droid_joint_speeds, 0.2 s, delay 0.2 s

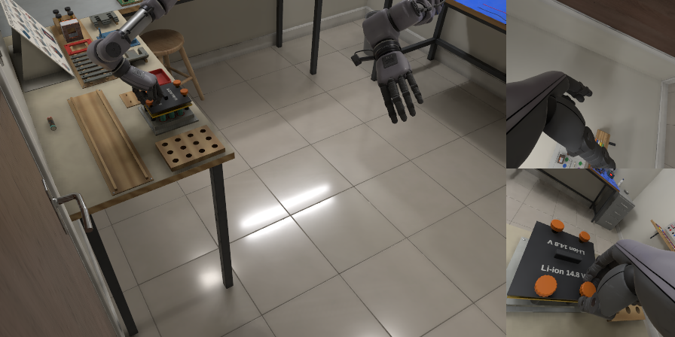R joints 19 28 49 55 -98 -135, 350 -449 901, 0 1 -100, -40 92 1, 21, tips 15 28 124, 22 64 126, 5 64 126, -11 40 66, -27 38 59. L joints -10 20 122 159 57 -169, 480 332 1119, 34 53 -78, -92 2 -39, 96, tips 15 12 123, 26 -105 124, 5 -106 125, -16 -106 122, -40 -102 103. Torso joints 699. Base. Camera 1427 305 1778, -68 -25 -69, -32 95 -2

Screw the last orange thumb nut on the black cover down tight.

[-0.68, 0.31, 0.75, 0.87, 0.90, 1.53, 0.95, 0.004, 0.040, -0.009, 0.000, -0.018, -0.008, 0.000, -0.015, -0.006, 0.000, 0.000, -0.016, 0.000, 0.000, -0.015, 0.00, 0.00, 0.00, 0.00, 0.00, 0.00, 0.00, 0.000, 0.000, 0.000, 0.000, 0.000, 0.000, 0.000, 0.000, 0.000, 0.000, 0.000, 0.000, 0.000, 0.000, 0.000, 0.000, 0.000, 0.000, 0.00]
